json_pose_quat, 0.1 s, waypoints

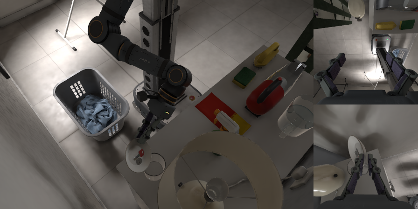R 417 -562 163, 10 -78 -61, -90 19 -39, 11. L 403 337 380, 0 0 -100, 0 -100 0, 106. Camera 670 -729 869, -38 35 -86, 67 74 1
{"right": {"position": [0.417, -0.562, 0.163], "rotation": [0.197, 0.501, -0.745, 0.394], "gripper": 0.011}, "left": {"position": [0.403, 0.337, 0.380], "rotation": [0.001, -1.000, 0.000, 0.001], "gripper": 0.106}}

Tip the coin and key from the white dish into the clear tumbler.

{"right": {"position": [0.430, -0.564, 0.171], "rotation": [0.279, 0.581, -0.646, 0.409], "gripper": 0.000}, "left": {"position": [0.402, 0.337, 0.380], "rotation": [0.000, -1.000, 0.000, 0.000]}}
